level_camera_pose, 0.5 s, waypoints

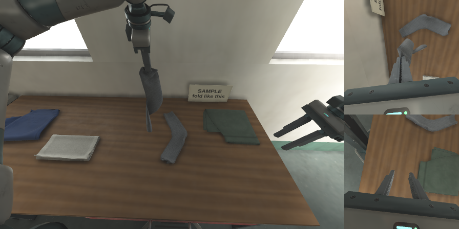R 427 429 270, -42 91 1, 4 0 100, 46. L -98 242 497, -4 95 31, 7 32 -95, 3. Base. Head 2 46. Camera 1449, 0 72 69, 100 0 0
R607607317458591501504500600046 L475560374496595531507532405003 B500500500 E500500

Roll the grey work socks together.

L478560381504594535473535410000 E501500
